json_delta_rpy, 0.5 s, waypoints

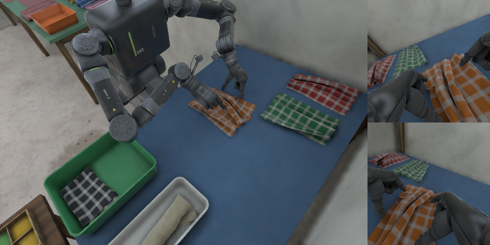R 397 56 59, 1 37 -93, 100 -4 0, 69, tips 15 -11 124, 15 104 124, 7 44 74, -10 40 66, -22 39 60. L 423 179 34, 0 -31 -95, -100 0 0, 67, tips 15 10 124, 16 -99 126, 6 -43 74, -10 -40 66, -21 -39 60. Base. Camera 778 -454 740, -48 39 -79, 74 66 -12

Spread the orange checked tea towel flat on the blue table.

{"right": {"position": {"x": 31.1, "y": -51.9, "z": -7.3}, "rotation": {"roll": -0.1, "pitch": 0.1, "yaw": -2.9}, "thumb": {"thumb_x": 0.0, "thumb_y": 0.3, "thumb_z": 0.2}, "index": {"index_x": 0.1, "index_y": -0.1, "index_z": 0.0}, "middle": {"middle_x": -0.1, "middle_y": 0.0, "middle_z": -0.3}, "ring": {"ring_x": 0.0, "ring_y": -0.8, "ring_z": -0.6}, "little": {"little_x": 0.2, "little_y": 0.0, "little_z": 0.0}}, "left": {"position": {"x": -3.7, "y": -1.0, "z": 0.9}, "thumb": {"thumb_x": 0.0, "thumb_y": 0.2, "thumb_z": 0.2}, "index": {"index_x": 0.1, "index_y": -4.0, "index_z": -1.6}, "middle": {"middle_x": 0.0, "middle_y": 0.0, "middle_z": 0.1}, "ring": {"ring_x": 0.0, "ring_y": -0.1, "ring_z": 0.1}, "little": {"little_x": 0.3, "little_y": 0.0, "little_z": 0.1}}, "base": {"forward": 0.0, "left": -0.1, "turn_left": 0.0}}
